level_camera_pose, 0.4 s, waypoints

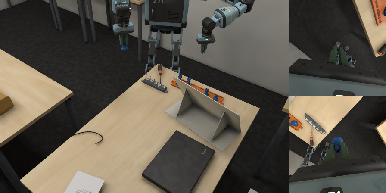R -120 812 1321, -1 100 1, -93 -1 -38, 20. L 421 1001 1532, -1 100 1, -99 -1 -11, 8. Base. Camera 1898, 0 69 73, 100 0 0
R470703580499600501407499462020 L605750633499600501401499489008 B500500500

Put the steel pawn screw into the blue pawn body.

R470703580499600501407499462000 L605750633499600501401499489000 B530556483
